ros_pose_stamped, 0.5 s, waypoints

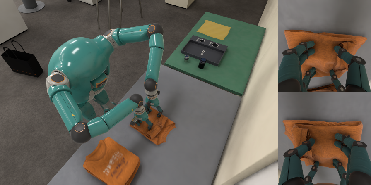R 525 -69 32, 20 5 -98, -98 5 -19, 52, tips 0 -35 145, 12 34 146, -12 34 147. L 531 36 30, 19 -6 -98, 98 -3 19, 52, tips 0 35 146, 12 -34 146, -12 -34 147. Base. Camera 784 -527 1000, -34 53 -78, 84 54 0
right_pose: {position: {x: 0.5252, y: -0.0690, z: 0.0319}, orientation: {x: -0.688, y: 0.718, z: -0.048, w: 0.090}}
right_gripper: {position: 0.0517}
right_thumb: {thumb_x: 0.0000, thumb_y: -0.0347, thumb_z: 0.1455}
right_index: {index_x: 0.0115, index_y: 0.0341, index_z: 0.1463}
right_middle: {middle_x: -0.0115, middle_y: 0.0341, middle_z: 0.1468}
left_pose: {position: {x: 0.5310, y: 0.0359, z: 0.0302}, orientation: {x: 0.716, y: 0.691, z: 0.048, w: 0.088}}
left_gripper: {position: 0.0517}
left_thumb: {thumb_x: 0.0000, thumb_y: 0.0347, thumb_z: 0.1456}
left_index: {index_x: 0.0115, index_y: -0.0343, index_z: 0.1464}
left_middle: {middle_x: -0.0115, middle_y: -0.0340, middle_z: 0.1465}
base: {forward: 0.0000, left: 0.0000, turn_left: 0.000}

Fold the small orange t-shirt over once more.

right_pose: {position: {x: 0.5255, y: -0.0695, z: 0.0296}, orientation: {x: -0.688, y: 0.718, z: -0.049, w: 0.090}}
right_gripper: {position: 0.0550}
right_thumb: {thumb_x: 0.0000, thumb_y: -0.0350, thumb_z: 0.1455}
right_index: {index_x: 0.0115, index_y: 0.0375, index_z: 0.1470}
right_middle: {middle_x: -0.0115, middle_y: 0.0363, middle_z: 0.1468}
left_pose: {position: {x: 0.5307, y: 0.0362, z: 0.0273}, orientation: {x: 0.716, y: 0.691, z: 0.049, w: 0.088}}
left_gripper: {position: 0.0549}
left_thumb: {thumb_x: 0.0000, thumb_y: 0.0348, thumb_z: 0.1456}
left_index: {index_x: 0.0115, index_y: -0.0392, index_z: 0.1484}
left_middle: {middle_x: -0.0115, middle_y: -0.0358, middle_z: 0.1474}
base: {forward: -0.0178, left: 0.0000, turn_left: 0.000}
